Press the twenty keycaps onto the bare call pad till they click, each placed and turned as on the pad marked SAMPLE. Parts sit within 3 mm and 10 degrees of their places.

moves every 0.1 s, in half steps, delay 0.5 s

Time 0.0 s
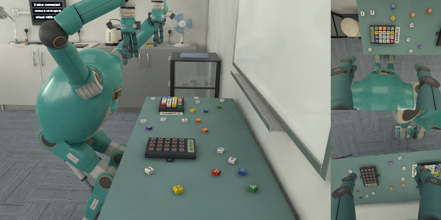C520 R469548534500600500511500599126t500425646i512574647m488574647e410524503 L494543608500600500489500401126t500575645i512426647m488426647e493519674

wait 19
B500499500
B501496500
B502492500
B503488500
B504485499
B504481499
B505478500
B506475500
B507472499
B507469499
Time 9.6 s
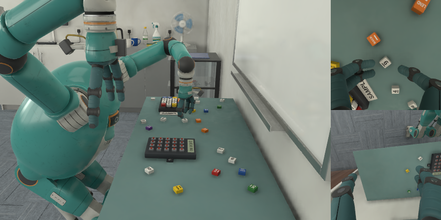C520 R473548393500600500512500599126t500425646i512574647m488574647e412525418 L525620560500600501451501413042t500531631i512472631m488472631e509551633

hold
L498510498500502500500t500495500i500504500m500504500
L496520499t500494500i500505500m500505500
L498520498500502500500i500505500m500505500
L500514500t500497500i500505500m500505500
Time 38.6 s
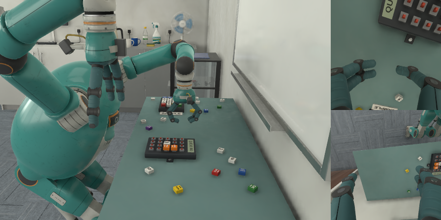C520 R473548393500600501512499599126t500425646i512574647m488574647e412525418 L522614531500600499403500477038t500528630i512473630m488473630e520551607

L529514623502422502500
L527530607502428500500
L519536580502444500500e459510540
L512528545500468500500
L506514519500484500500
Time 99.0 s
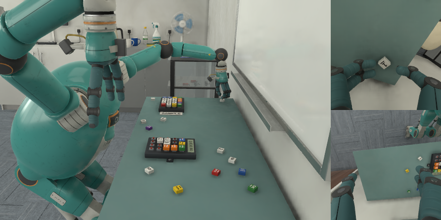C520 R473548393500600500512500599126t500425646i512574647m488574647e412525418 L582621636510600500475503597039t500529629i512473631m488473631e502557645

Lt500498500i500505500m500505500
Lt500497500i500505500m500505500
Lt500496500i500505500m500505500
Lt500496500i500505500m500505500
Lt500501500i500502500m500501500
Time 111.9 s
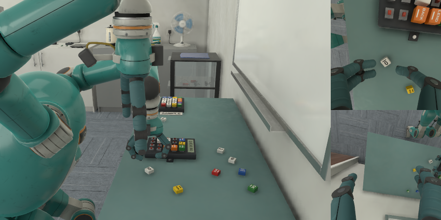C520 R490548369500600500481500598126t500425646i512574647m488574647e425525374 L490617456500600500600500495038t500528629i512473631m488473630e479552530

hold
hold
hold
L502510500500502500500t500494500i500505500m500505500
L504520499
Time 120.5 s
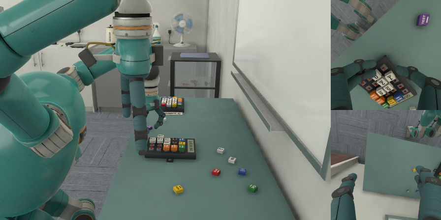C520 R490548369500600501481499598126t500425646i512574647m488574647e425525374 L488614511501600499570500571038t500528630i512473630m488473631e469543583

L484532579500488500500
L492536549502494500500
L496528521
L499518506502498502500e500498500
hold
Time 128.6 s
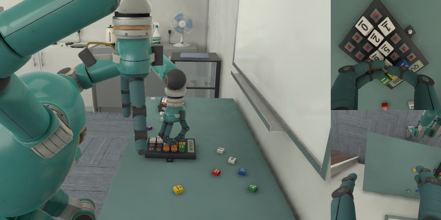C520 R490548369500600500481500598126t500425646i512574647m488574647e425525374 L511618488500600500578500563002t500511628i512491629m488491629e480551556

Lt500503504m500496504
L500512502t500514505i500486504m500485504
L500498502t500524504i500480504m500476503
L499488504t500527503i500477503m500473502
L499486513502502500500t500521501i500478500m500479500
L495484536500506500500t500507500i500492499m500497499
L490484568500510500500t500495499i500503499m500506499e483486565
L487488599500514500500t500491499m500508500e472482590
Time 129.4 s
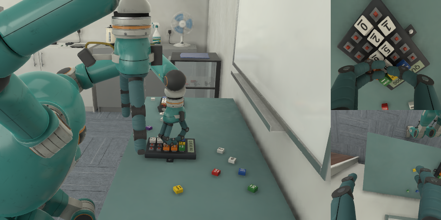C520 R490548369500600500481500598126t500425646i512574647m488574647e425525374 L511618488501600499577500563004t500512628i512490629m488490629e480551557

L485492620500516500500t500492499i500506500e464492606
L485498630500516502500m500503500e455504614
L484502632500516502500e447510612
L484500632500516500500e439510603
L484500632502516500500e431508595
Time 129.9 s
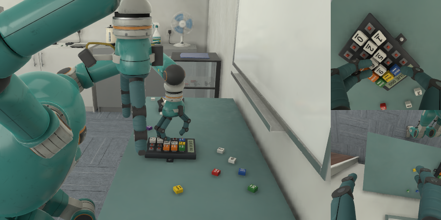C520 R490548369500600501481499598126t500425646i512574647m488574647e425525374 L510614499501600500581500559049t500534630i512468631m488469631e476548570

L483502631502516502500e428508583
L482504627500516502500
L485514610500514502500
L491530580502510500500
L496538548502506500500
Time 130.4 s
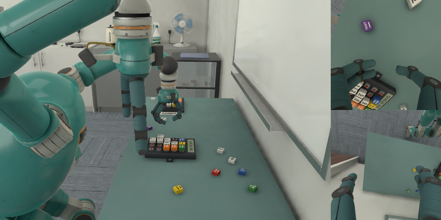C520 R490548369500600501481499598126t500425646i512574647m488574647e425526374 L505614535501600499589500546039t500528630i512472631m488473631e460550599

L498530521
L499516504
L500506500
hold
L500500500
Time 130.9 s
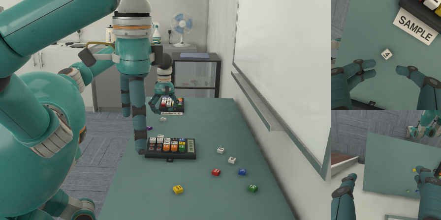C520 R490548369500600501481499598126t500425646i512574647m488574647e425525374 L502618563501600499594500534038t500528630i512473631m488473631e446554614

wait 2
L500510500500502500500t500497500i500505500m500504500
L502518500t500496500m500505500
L502518500i500505500m500505500
L500514500t500497500i500506500m500505500
L500510500t500497500i500505500m500505500
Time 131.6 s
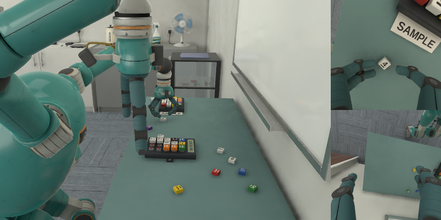C520 R490548369500600500481500598126t500425646i512574647m488574647e425525374 L502621565500600500594500534038t500528630i512473631m488473631e445555614

L500504500t500497500i500506500m500505500
Lt500497500i500506500m500505500
Lt500496500i500506500m500505500
Lt500496500i500506500m500505500
Lt500500499i500501499m500501499
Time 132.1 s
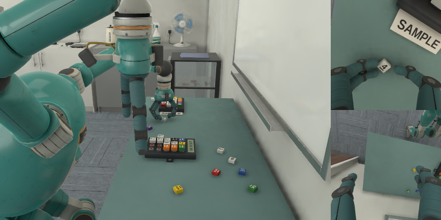C520 R490548369500600500481500598126t500425646i512574647m488574647e425525374 L502625565500600500594500533028t500524630i512479631m488479631e446557614

Lt500496497i500504497m500504497
Lt500491494i500508495m500508495
L500498500t500488494i500509495m500509495
L500490500t500491495i500507496m500508496
L501478496500504500500t500492496i500506497m500507497
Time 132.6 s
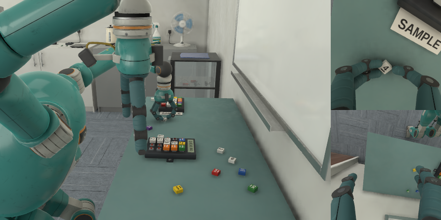C520 R490548369500600500481500598126t500425646i512574647m488574647e425525374 L502625565501600500594500533018t500521630i512486632m488484631e446557614

L501456477500514500500t500493496m500506497e508480488
L502438454500526500500t500494497i500505497m500505497e519468475
L505442419500546500500m500505498
L506462388500562502500t500495498i500504498
L510482369500568502500m500504498
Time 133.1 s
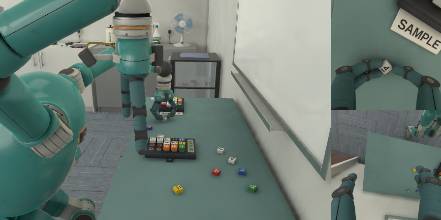C520 R490548369500600500481500598126t500425646i512574647m488574647e425525374 L502624565500600500594500533018t500520629i512486631m488485631e446556614

L511494364500570500500t500496498
L509500363500572500500e571494405
L508502365500570500500
L508504377500566498500i500503498
L507510398498558498500
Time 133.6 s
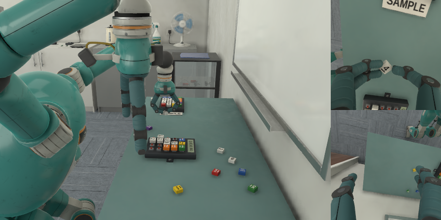C520 R490548369500600500481500598126t500425646i512574647m488574647e425525374 L503611544500600500600500493018t500520630i512486631m488485631e459550601

L504512434498538500500
L501508467500520500500
L502504489500508498500
L502502498
hold
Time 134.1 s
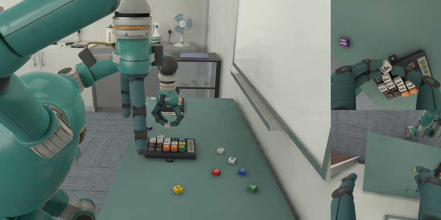C520 R490548369500600500481500598126t500425646i512574647m488574647e425525374 L505612509500600501575500434018t500520630i512486631m488485631e476551575

hold
hold
L498512502500494500500
L497522503500490500500
L498522502500492500500
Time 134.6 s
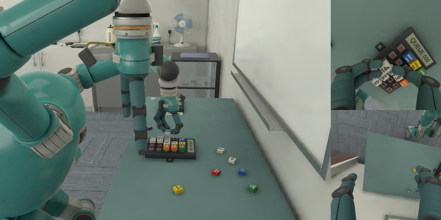C520 R490548369500600500481500598126t500425646i512574647m488574647e425525374 L506613502500600500565500424018t500520630i512486631m488485631e477553571

L500514502
L500508500
hold
hold
Lt500497498i500502499m500503498
L500500500t500499500i500501500m500501500
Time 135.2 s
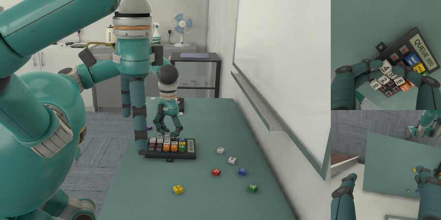C520 R490548369500600500481500598126t500425646i512574647m488574647e425525374 L505617502500600500569500428018t500520630i512486631m488485631e478554572

Lt500501500i500499500m500499500
L498494500t500502500i500498500m500498500
L496492501
Lt500499500i500496500m500498500
L500498500t500498500i500497500
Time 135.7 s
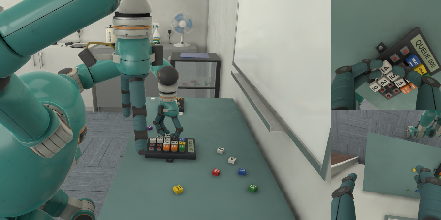C520 R490548369500600500481500598126t500425646i512574647m488574647e425525374 L505618502500600500569500428018t500521629i512486630m488485630e478555572

L500498500t500497500
hold
Lt500495500i500504500m500504500
Lt500495500i500505500m500505500
Lt500495500i500505500m500505500
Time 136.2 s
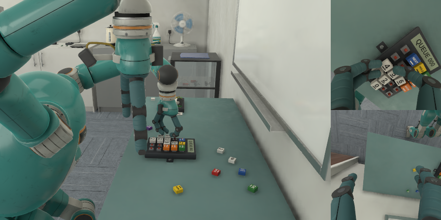C520 R490548369500600500481500598126t500425646i512574647m488574647e425525374 L505617502500600500569500428021t500522630i512484631m488483630e478554572

Lt500496500i500504500m500504500
Lt500497500i500503500m500503500
Lt500499498i500503499m500502499
Lt500499500i500501500m500501500
Lt500498499i500502499m500502499
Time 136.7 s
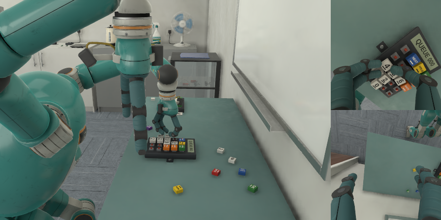C520 R490548369500600500481500598126t500425646i512574647m488574647e425525374 L505616502500600500569500428014t500516630i512485631m488485631e477554572

L500502500t500499501i500500501m500500501
L500508500
L500514500
L500520500
L500526500
L500526500t500501501i500499501
Li500499501
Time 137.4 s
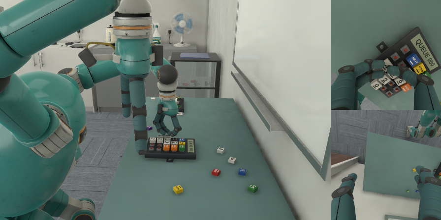C520 R490548369500600500481500598126t500425646i512574647m488574647e425525374 L505617502501600500569500428005t500511629i512490631m488489631e478554572

hold
Lt500500501i500500501m500499502
L500520500m500500501
L500506500500500502500t500504501i500496501m500496502
L498492502t500511503i500489502m500489502
L495486507500504502500t500516503i500486501m500486502
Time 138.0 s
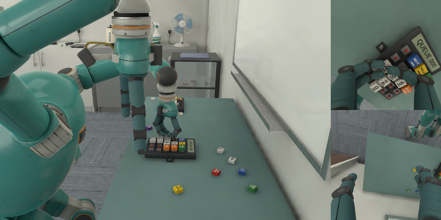C520 R490548369500600500481500598126t500425646i512574647m488574647e425525374 L505618502501600500569499428004t500511628i512490629m488490629e478555573

L491482516500512500500t500514502i500486501m500486501
L478484540500526500500e480486541
L465484565500540500500
L455490585500550500500
L447498595500556500500t500500499
L446502598500558502500
L451508593502554502500
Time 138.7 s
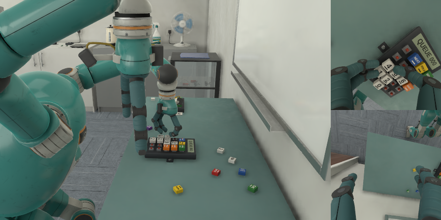C520 R490548369500600500481499598126t500425646i512574647m488574647e425525374 L503615505500600500564500423034t500526631i512476631m488476631e475553577

L461524574502544502500e446510563
L474536549500532502500
L487532525500518502500
L496522509
L500512502500502500500
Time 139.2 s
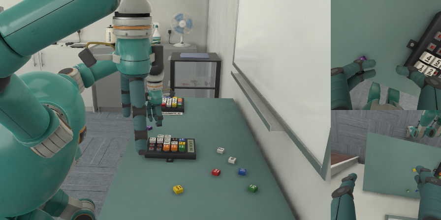C520 R490548369500600501481499598126t500425646i512574647m488574647e425525374 L492614527501600499525499403039t500528630i512473631m488473631e464554597

L500504500
hold
hold
hold
L500510498502496500500t500495500i500505500m500505500
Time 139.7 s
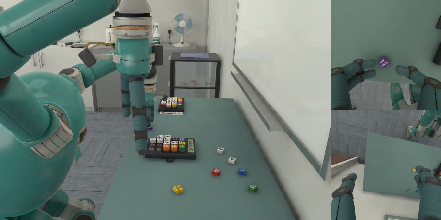C520 R490548369500600501481499598126t500425646i512574647m488574647e425525374 L485621539500600500500500400039t500528630i512473631m488473631e455558608

L500518498502492500500
L500520500500494500500i500505500m500505500
L500516500t500497500i500505500m500505500
Li500505500m500505500
L500502500t500498500i500505500m500505500
Lt500497500i500505500m500505500
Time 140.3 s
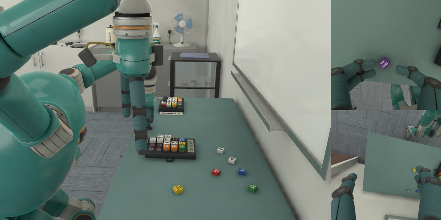C520 R490548369500600500481500598126t500425646i512574647m488574647e425525374 L485622539500600500500500400037t500527630i512473631m488473631e456558608

Lt500496500i500505500m500505500
Lt500496500i500505500m500505500
Lt500501499i500501499m500501499
Lt500496497i500504497m500504497
Lt500491494i500508495m500508495
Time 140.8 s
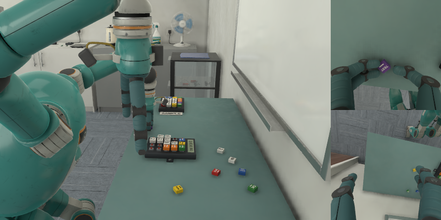C520 R490548369500600500481500598126t500425646i512574647m488574647e425525374 L485625539500600500503500400023t500522630i512482631m488482631e456560608

L500500500t500489494i500509495m500509495
L500492500500498500500t500491496i500507497m500507497
L500478498500496500500t500493496i500506497m500506497
L503454487500482500500t500494497i500505498m500505498
L506438472500464500500
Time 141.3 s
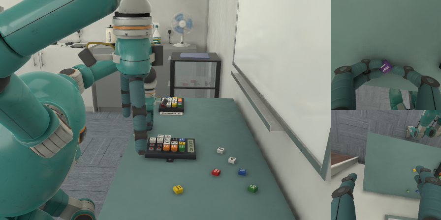C520 R490548369500600500481500598126t500425646i512574647m488574647e425525374 L485625539500600500503500400018t500520629i512485630m488485630e456560608

L510444451500442500500t500495497i500504498m500504498e528462457
L514462432500422500500t500495498e541466442
L518482422500412500500e545470433
L519494418498408500500t500496498
L519500416498406498500i500503498
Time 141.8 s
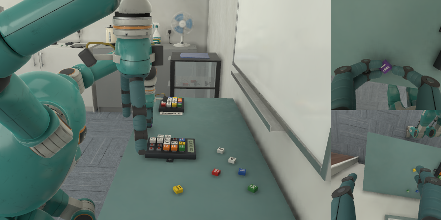C520 R490548369500600500481500598126t500425646i512574647m488574647e425525374 L486618537500600500513500401018t500520629i512485631m488485630e457556605

L517500417500406498500m500503498
L517500417500406498500
L519500416498406500500e523476419
L519500418498406500500
L518500420500408498500
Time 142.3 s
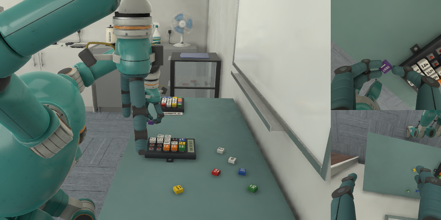C520 R490548369500600500481500598126t500425646i512574647m488574647e425525374 L490611517500600500578500437018t500520629i512485631m488485631e469548587

L515504427500414498500
L514510440500426498500
L508510461498450498500
L504508481498472500500
L502504491500488500500
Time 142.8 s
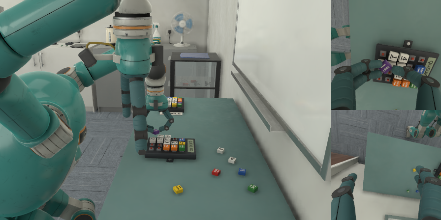C520 R490548369500600500481500598126t500425646i512574647m488574647e425525374 L495611495500600500598500521018t500520629i512485630m488485630e476543564

hold
hold
hold
hold
L500512502498498500500
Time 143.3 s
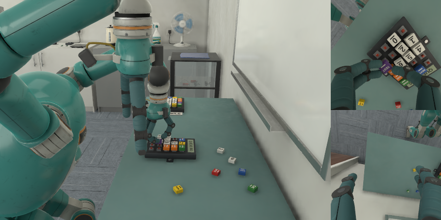C520 R490548369500600500481500598126t500425646i512574647m488574647e425525374 L497613483500600500576500565018t500520629i512485630m488485630e477542554

L500524502
L500522502
L500516500
hold
hold
hold
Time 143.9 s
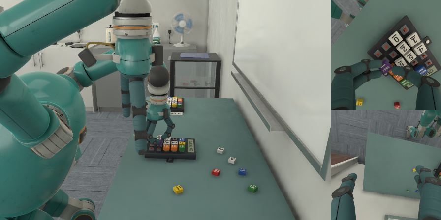C520 R490548369500600500481500598126t500425646i512574647m488574647e425526374 L497615483500600500575500566018t500520629i512485630m488485630e477544554

Lt500498499i500502499m500502499
Lt500500499i500501500m500501500
L500496500t500501500i500499500m500499500
L498492498t500501500
L497492497
Lt500499500i500498500m500498500
Li500498500
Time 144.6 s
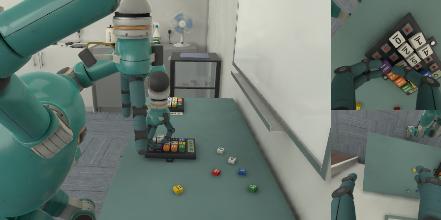C520 R490548369500600500481500598126t500425646i512574647m488574647e425526374 L497618483500600500575501566018t500520629i512485630m488485630e478545554

hold
hold
Lt500494500i500505500m500505500
Li500505500
Li500505500m500505500
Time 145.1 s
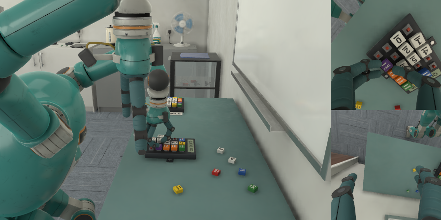C520 R490548369500600500481500598126t500425646i512574647m488574647e425526374 L497617482500600499575500566020t500520629i512483630m488483630e477544554

Lt500497500i500504500m500504500
Lt500500501i500501500m500500501
Lt500499499i500502499m500502499
Lt500498500i500501500m500501500
Lt500498499i500502499m500503499
L500504500t500495497i500504498m500505498
L500510500t500500501i500500501m500500501
L500518500i500499501m500499501
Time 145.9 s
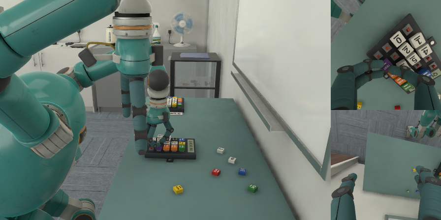C520 R490548369500600500481500598126t500425646i512574647m488574647e425526374 L497617482500600499575501566007t500513629i512489630m488489630e477544554

L500522500t500502502
L500524500502500500500m500497501
Li500497502m500497502
Lt500502503i500497503
Lt500502504m500496504
Lt500503504i500496504
L500512500t500514506i500485504m500485504
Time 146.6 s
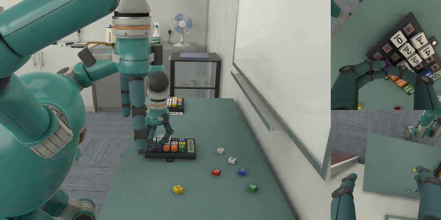C520 R490548369500600500481500598126t500425646i512574647m488574647e425525374 L497618482500600499575500566002t500510628i512491629m488492629e478545554

L500498500t500524504i500480503m500476503
L499488504t500527504i500476503m500473502
L501486512t500522501i500487500m500487500
L497484535t500507500i500498499m500500499
L496484568498498500500t500495499i500503499m500505499
L494486595t500491498m500505499e474484589
L493494616500498500500t500492499i500502500
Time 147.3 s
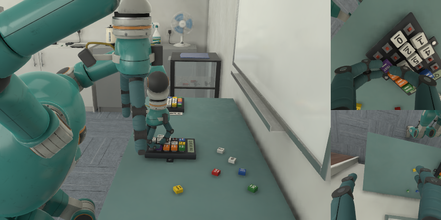C520 R490548369500600500481499598126t500425646i512574647m488574647e425526374 L497618482500600500575500566031t500524630i512477631m488476632e478544554

L491498627
L491502629
L493502628502498502500
L491500629e433508596
L491500629500498502500e424510592
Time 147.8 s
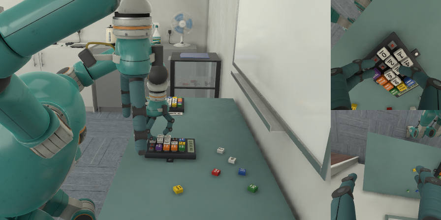C520 R490548369500600501481499598126t500425646i512574647m488574647e425526374 L496614499500600499575500567042t500531630i512472631m488472631e472541574

L491500629e420516585
L491502629502498500500
L493500626502498500500
L491500627
L491500627500498502500
